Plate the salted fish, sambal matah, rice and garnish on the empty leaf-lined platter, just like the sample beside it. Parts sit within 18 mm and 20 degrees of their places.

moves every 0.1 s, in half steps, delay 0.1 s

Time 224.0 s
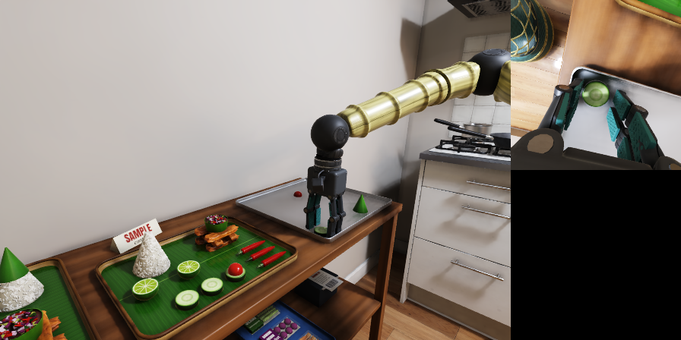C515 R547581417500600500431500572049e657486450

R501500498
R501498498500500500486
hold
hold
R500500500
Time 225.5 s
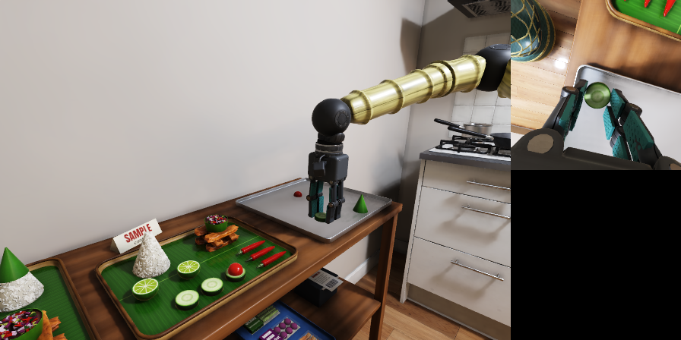C515 R547571417500600500431500572037e659483449

hold
R491492490
R479482480
R455478459e448482486
R434482441e421474477
R417488427e401472468
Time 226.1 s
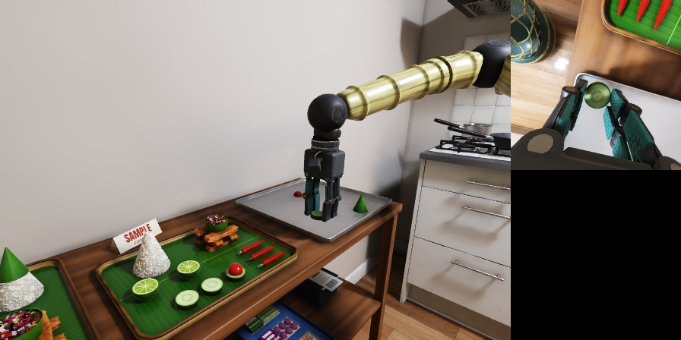C515 R542568413500600500431500572037e654481447

R411490420e394474463
R410492418e394480459
R410494418e395482455
R410498418e396490451
R410498418e398492447
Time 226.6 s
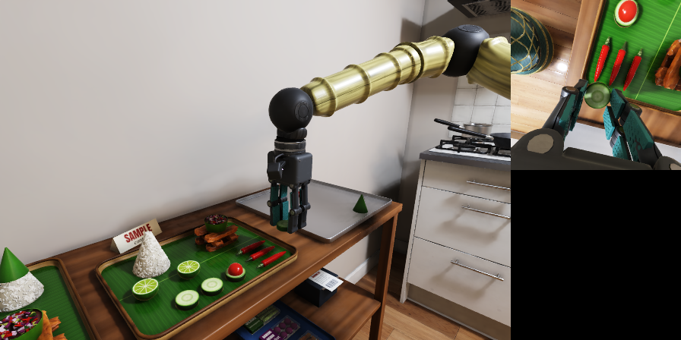C515 R519566393501600500431501572037e626474437

R410502418e401498444
R409500420501500503500e402500441
R409504420e405506437
R409504420e409510434
R411510420e411516433
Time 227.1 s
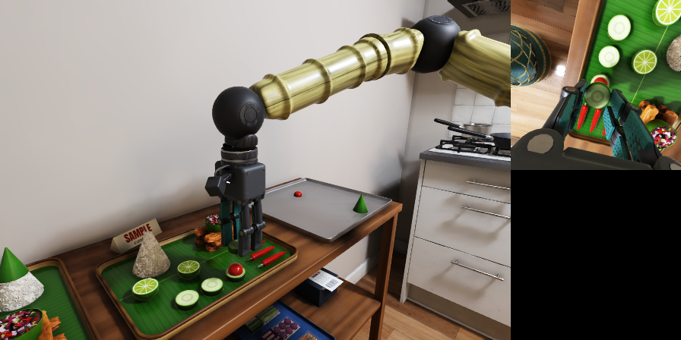C515 R494566371501600500431500572037e598473421

R414512424e416520432
R422518431e425524436
R432524440e436524442
R444532453e446528454
R459536467
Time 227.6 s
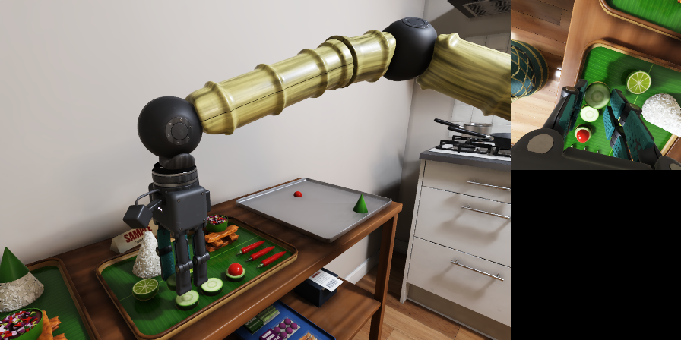C515 R473570351501600500431500572037e576479403

R477540481
R491538495
R499528502
R501518503
hold
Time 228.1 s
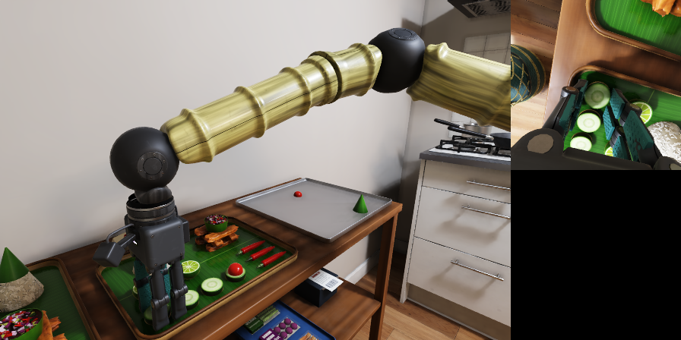C515 R467580346500600500431500572037e569485398

hold
hold
hold
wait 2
R500500500500500500509
hold
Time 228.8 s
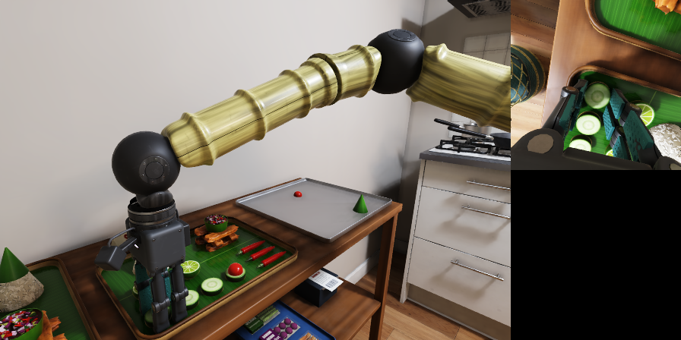C515 R467581346500600500431500572037e569485398

hold
hold
R501490498
R501476498e504494501
R505456510e516484510
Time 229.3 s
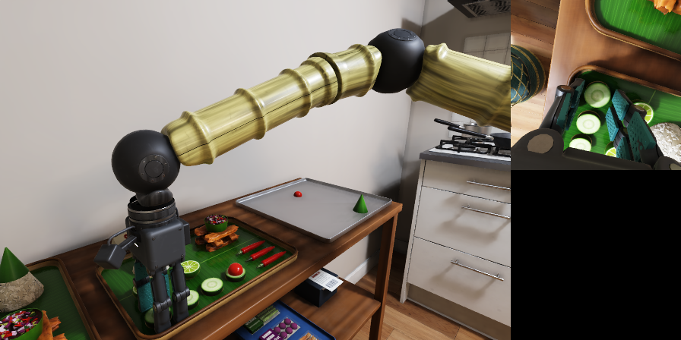C515 R467580346500600500431500572046e569485398

R517436531e531470521
R532428555500500500506e548464538
R544438579e563468556
R551456596e569478564
R553468603e573484565
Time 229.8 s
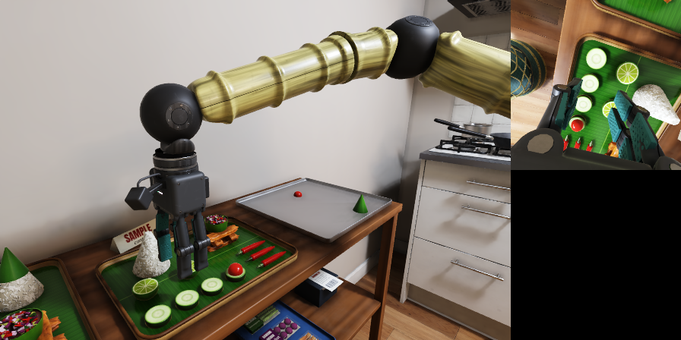C515 R474564360499600500431499572052e580478406

R557478604e573492564
R557482604e574496562
R556486606e573500557
R556490606e574502555
R557492604e573504551
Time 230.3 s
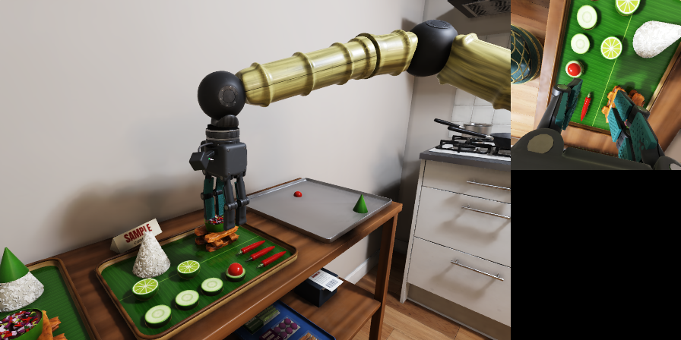C515 R489559389499600500431499572052e600475423

R556494606e572508548
R556498606e571512546
R556498606e570514541
R556498606e570514537
R556498606e568514534
